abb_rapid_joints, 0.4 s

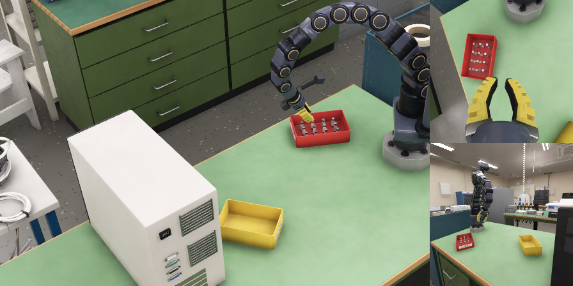R joints -32 13 13 22 -30 28 16, 320 69 196, -41 -32 -85, -32 93 -20, 15. Camera 223 1690 1425, 18 -75 -63, -98 -17 -8
MoveAbsJ [-31.7,13.0,13.4,21.8,-30.2,28.3,15.7], vmax, fine, tool0;
g_MoveTo 15.3;

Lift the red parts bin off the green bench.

MoveAbsJ [-24.2,16.7,13.0,23.0,-35.7,25.1,11.3], vmax, fine, tool0;
g_MoveTo 12.9;
